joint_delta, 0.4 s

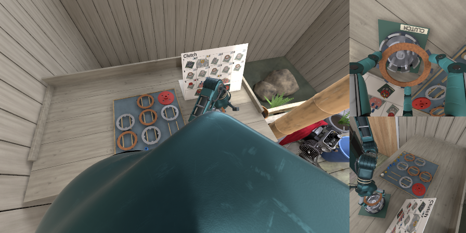R joints 79 28 90 -28 -89 -140, 121 -488 116, 0 0 -100, 59 80 1, 108, tips 0 -70 152, 51 29 152, -51 30 153. Torso joints 721. Base. Head -53 63. Camera 68 -51 776, 28 -36 -89, -79 -61 0

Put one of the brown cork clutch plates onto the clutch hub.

R510524454490516520485t500512501i493496500m507496500 B500500500 E501500
